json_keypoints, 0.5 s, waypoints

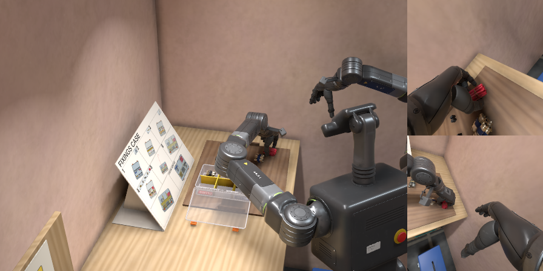R 501 -182 275, 0 0 -100, 100 0 0, 96, tips 15 -12 123, 21 106 124, 4 106 125, -13 107 122, -28 104 102. L 645 -66 32, 1 -3 -100, -51 86 -4, 26, tips 15 -19 124, 15 -76 126, 6 -44 74, -10 -40 66, -22 -40 59. Camera -765 920 1221, 75 -36 -55, -44 -90 -1
{"right": {"points": [501.7, -182.5, 395.1, 443.4, -182.3, 275.2, 559.4, -182.3, 274.9], "thumb": [15.0, -12.0, 123.1], "index": [21.1, 105.6, 124.2], "middle": [4.0, 106.3, 125.3], "ring": [-12.5, 106.7, 121.6], "little": [-28.1, 104.4, 102.2]}, "left": {"points": [643.1, -62.2, 151.6, 633.2, -46.3, 30.9, 656.6, -85.8, 32.5], "thumb": [15.4, -18.6, 124.4], "index": [14.7, -75.6, 125.7], "middle": [6.5, -43.5, 74.1], "ring": [-9.5, -40.4, 65.5], "little": [-21.5, -39.5, 59.3]}}

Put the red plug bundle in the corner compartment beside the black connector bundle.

{"right": {"points": [501.9, -182.2, 394.9, 443.6, -182.1, 275.1, 559.6, -182.2, 274.8]}, "left": {"points": [642.6, -61.7, 151.2, 638.5, -55.6, 30.8, 650.2, -75.5, 31.6], "thumb": [14.7, -26.7, 124.4], "index": [14.8, -63.6, 125.7], "middle": [6.5, -43.6, 73.6], "ring": [-9.5, -40.4, 65.6], "little": [-21.4, -39.5, 59.4]}}
